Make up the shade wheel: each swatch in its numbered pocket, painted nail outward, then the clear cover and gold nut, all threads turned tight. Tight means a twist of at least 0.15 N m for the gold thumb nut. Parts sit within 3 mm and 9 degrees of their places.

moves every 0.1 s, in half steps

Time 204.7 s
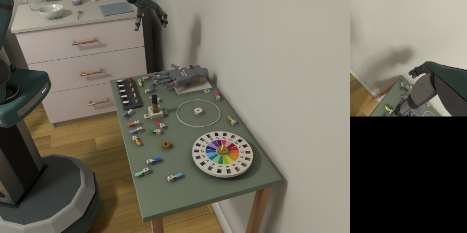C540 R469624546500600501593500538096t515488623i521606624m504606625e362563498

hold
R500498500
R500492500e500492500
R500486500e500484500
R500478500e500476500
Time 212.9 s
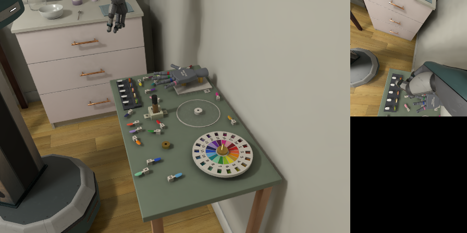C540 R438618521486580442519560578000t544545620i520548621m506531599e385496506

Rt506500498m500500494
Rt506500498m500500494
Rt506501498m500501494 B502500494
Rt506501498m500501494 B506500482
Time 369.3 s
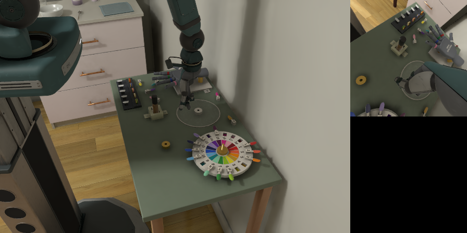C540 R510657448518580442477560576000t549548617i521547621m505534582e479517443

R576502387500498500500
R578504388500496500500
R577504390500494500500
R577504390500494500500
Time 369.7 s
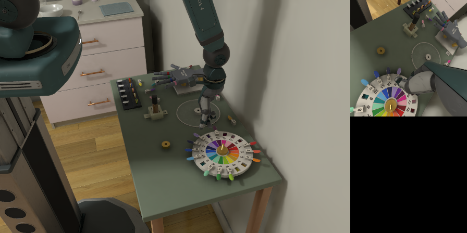C540 R526658424519580443475560576000t549548617i521547621m505534582e485521426

R574506391500494500500
R569512399500492500500
R564516410500492500500
R550524430501492498500
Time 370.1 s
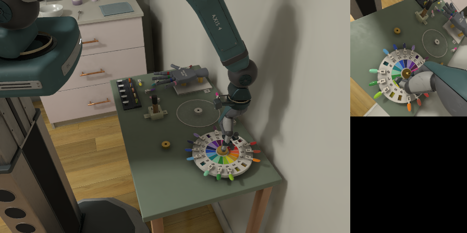C540 R540660402521580444470560574000t549548617i521547621m505534582e490529412

R535530450501494498500
R519532471
R507528488
R501518498
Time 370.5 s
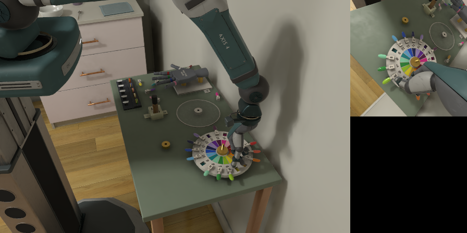C540 R545666395523580445469560574000t549548617i521547621m505534582e492537407

R499510502
hold
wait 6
Rt501496502
hold
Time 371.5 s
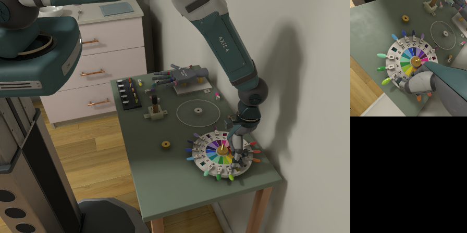C540 R545668395523580445469560574000t549548617i521547621m505534582e492538407

hold
hold
Rt500498500
hold
Rt501497501
Rt501496501
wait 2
R500492500t504499499
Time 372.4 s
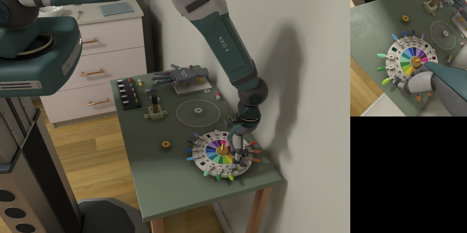C540 R545668395523580445469560574000t550540620i521547621m505534582e492538407

R499482502
R497470512500510500500
R496466524500524500500
R496472540500540500500t501500500
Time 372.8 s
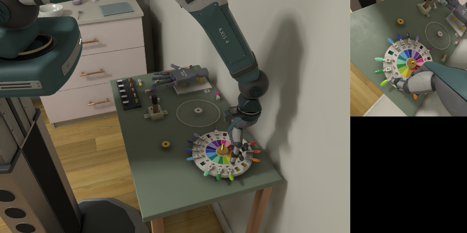C540 R545662397519580443475560576000t554539619i521547621m505534582e491533409

R492484553500554500500
R490490563500566500500
R489494569500576500500
R487496573500582500500
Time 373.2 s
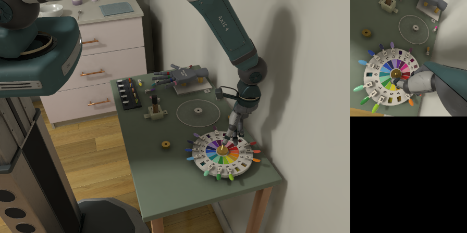C540 R542660408496580440506560580000t555539619i521547621m505534582e490532415

R487498575500584500500
R487500573500584500500
R486500570500584500500
R487502564500578500500
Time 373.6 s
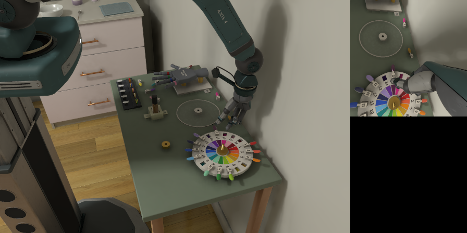C540 R538659426459580456555560558000t555539619i521547621m505534582e490532423

R486502557500570500500
R488504547500558500500
R490504537500548500500
R493508525500532500500
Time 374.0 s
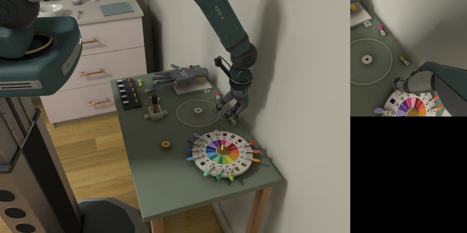C540 R535660438444580478574560529000t555539619i521547621m505534582e489532427

R495512515500520500500
R499510506
R501506503
R500502500
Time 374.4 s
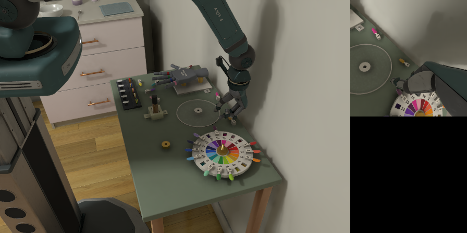C540 R534662440442580483576561522000t555539619i521547621m505534582e489534428

hold
hold
Rt499506498i501511505
Rt500506498i500512503
Ri499514503
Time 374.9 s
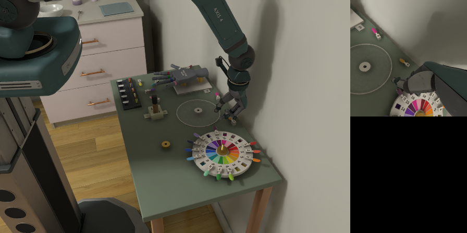C540 R534662440442580483577560522000t555543617i521555624m505534582e489534428

Ri499520504
Ri500520503
Ri501520502
Ri502520500
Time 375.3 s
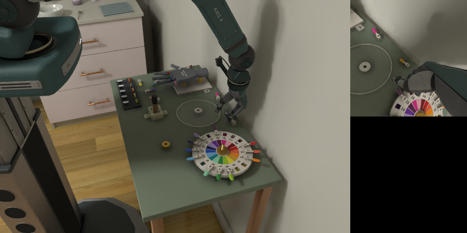C540 R534662440442580483576560522000t555545617i520575628m505534582e489534428

Ri502520499
Ri501520497
Ri501517496
Ri501513496
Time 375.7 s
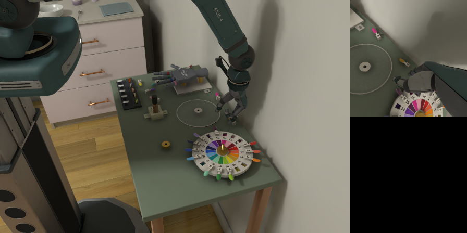C540 R534662440442580483576560522008t555545617i522603625m505534582e489534428

Ri501510496
Ri501509496
R502500505i500508496
R503502512i500508496
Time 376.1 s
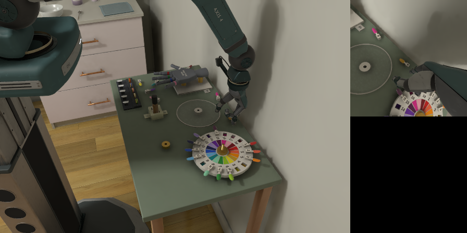C540 R534662440442580483576560522013t555545617i523612622m505534582e489534428

R503510517500498500500i500508496
R503518519500496500500i501508496
R501524512t500501499i501508495
R500522504i501508495
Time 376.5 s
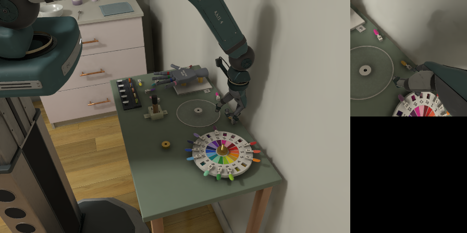C540 R535665444442580482576561524017t555545617i524620617m505534582e490538430

R492514499i501507495
R486504496t500501499i501507495
R478498495i501507495
R475498493
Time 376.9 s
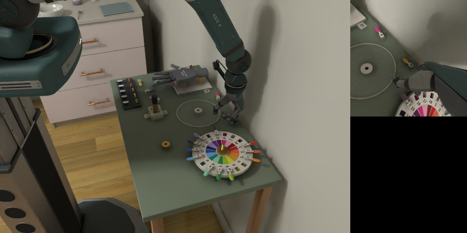C540 R532667443442580482576560524019t555547615i525627613m505534582e490537430

R473500492i500506495
R473500492
R473500492i500502498
R474500495
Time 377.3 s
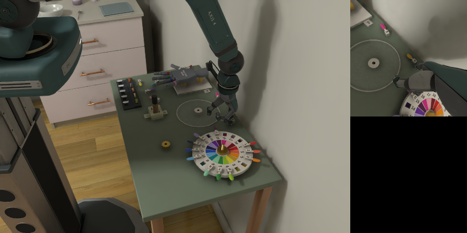C540 R526667442442580482576560524020t555547615i524631610m505534582e489534430

R478500495t500499500
R485500495i500503497
hold
hold
